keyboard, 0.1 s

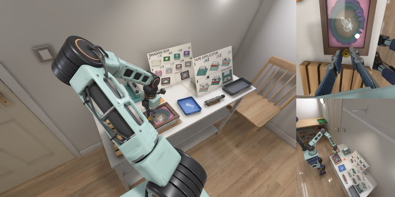R 13 672 504, 0 100 1, 73 0 -68, 24. Base. Head -29 46. Camera 767, 0 72 70, 100 0 0

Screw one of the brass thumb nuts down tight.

> e12 x12
